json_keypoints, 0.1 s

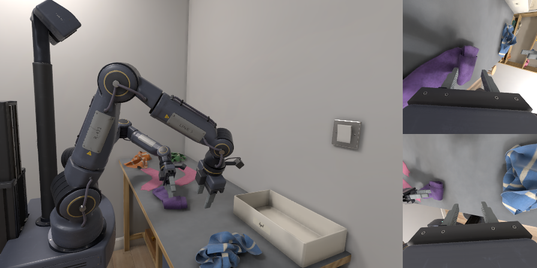R 437 -256 911, 0 42 -91, 0 -91 -42, 53. L 429 35 813, -7 -78 -62, -5 -62 78, 55. Base. Camera 94 -906 1231, 44 89 -14, 90 -44 4
{"right": {"points": [436.8, -306.2, 1019.8, 437.1, -223.1, 925.9, 437.2, -289.3, 895.5]}, "left": {"points": [437.3, 128.9, 887.4, 427.2, 12.1, 842.2, 431.0, 58.3, 783.7]}, "base": [0.0, 0.0, 0.000]}

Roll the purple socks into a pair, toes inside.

{"left": {"points": [439.6, 150.6, 900.7, 429.5, 33.7, 855.6, 433.3, 79.8, 797.0]}}
